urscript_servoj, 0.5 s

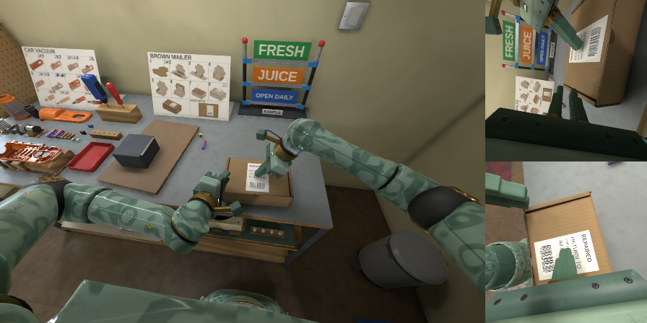R joints 68 22 -71 88 102 -83 -12, 499 3 870, -2 50 -87, 100 5 0, 0. L joints 58 42 -97 134 8 -101 31, 443 104 904, 91 -18 -39, -38 8 -92, 13. Torso joints 305. Base. Head 8 50. Camera 154 11 1336, 64 9 -77, 14 -99 0
servoj([1.1830, 0.3895, -1.2327, 1.5301, 1.7877, -1.4480, -0.2157]) # right
rq_move(255) # right
servoj([1.0102, 0.7334, -1.7011, 2.3401, 0.1363, -1.7564, 0.5360]) # left
rq_move(224) # left
set_torso([0.305])
set_base([0.000, 0.000, 0.0000])
set_head([0.1402, 0.8736])

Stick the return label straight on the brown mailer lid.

servoj([1.1967, 0.4238, -1.2450, 1.6271, 1.7930, -1.4636, -0.1365]) # right
set_base([0.000, 0.000, 0.0001])
